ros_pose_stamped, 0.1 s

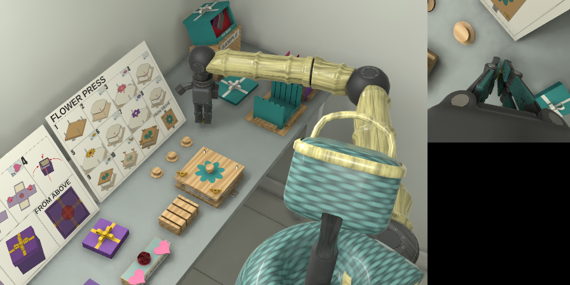R 855 -296 844, 0 0 -100, 74 -67 0, 8. Base. Camera -290 462 2143, 57 -40 -72, -57 -82 0
pose: {position: {x: 0.8545, y: -0.2959, z: 0.8437}, orientation: {x: 0.914, y: 0.405, z: 0.001, w: 0.001}}
gripper: {position: 0.0076}
base: {forward: 0.0000, left: 0.0000, turn_left: 0.000}

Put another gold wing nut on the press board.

pose: {position: {x: 0.8508, y: -0.2949, z: 0.8898}, orientation: {x: 0.904, y: 0.428, z: -0.003, w: 0.003}}
gripper: {position: 0.0000}
base: {forward: 0.0001, left: 0.0000, turn_left: 0.000}
